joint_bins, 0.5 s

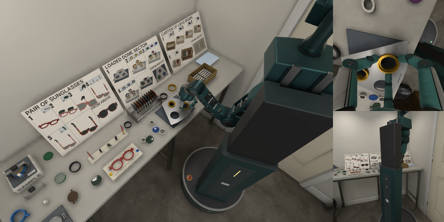R joints -87 10 125 -26 -101 -151, 144 356 51, 0 0 -100, -70 -71 0, 51, tips 0 -35 152, 29 17 152, -28 16 152. Torso joints 677. Base. Camera -548 277 965, 55 16 -82, 30 -95 2

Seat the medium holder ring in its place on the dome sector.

128 128 128 128 128 128 110 128 123 128 132 131 128 125 130 128 128 128 128 128
